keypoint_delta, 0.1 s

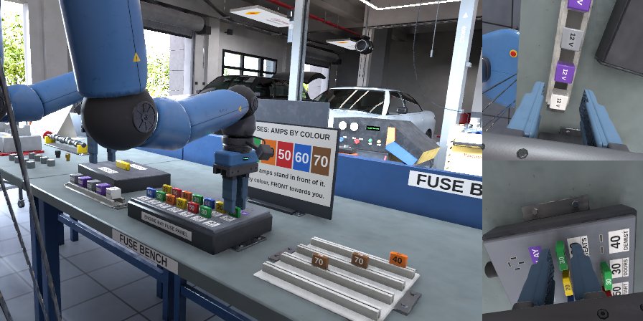R -2 237 767, 0 100 0, -65 0 -76, 24. L -383 192 1003, 0 100 0, 65 0 76, 44. Base. Camera 1176, 1 18 98, 100 -5 0

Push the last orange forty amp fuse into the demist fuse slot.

R518481494501501499501500499 L500500500
